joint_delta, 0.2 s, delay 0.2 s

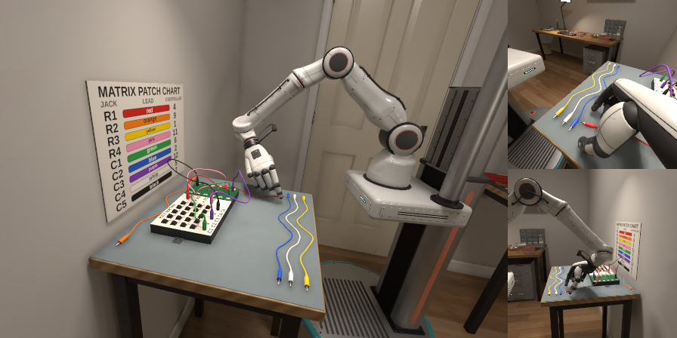R joints 9 44 91 -120 -101 104, 484 24 34, -51 -4 -86, -8 100 0, 47, tips 21 19 176, 21 113 178, 9 62 105, -14 57 94, -30 56 84. Torso joints 516. Base. Camera 587 861 413, 0 -94 -34, -100 -3 9

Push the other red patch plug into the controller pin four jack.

R499502500497506498496t500503497i500495492m500500500l500500500 B500500500
